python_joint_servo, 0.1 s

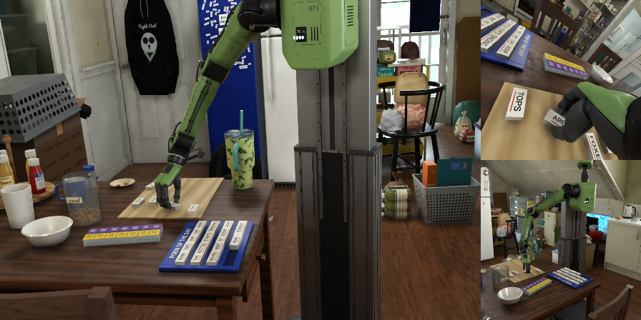R joints -48 46 63 19 53, 103 -528 26, 0 0 -100, 99 -16 0, 22, tips 15 27 124, 24 64 125, 6 65 125, -10 40 65. Torso joints 857. Base. Camera 1441 496 653, -84 -46 -28, -46 88 -7
arm.servo_j([-0.838, 0.806, 1.105, 0.333, 0.931])
arm.gripper.move(0.022)
arm.move_thumb(0.015, 0.027, 0.124)
arm.move_index(0.024, 0.064, 0.125)
arm.move_middle(0.006, 0.065, 0.125)
arm.move_ring(-0.010, 0.040, 0.065)
torso.move(0.857)
base.move(0.000, 0.000, 0.000)

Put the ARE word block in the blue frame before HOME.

arm.gripper.move(0.006)
arm.move_thumb(0.016, 0.041, 0.121)
arm.move_index(0.023, 0.059, 0.124)
arm.move_middle(0.006, 0.059, 0.123)
arm.move_ring(-0.010, 0.040, 0.062)
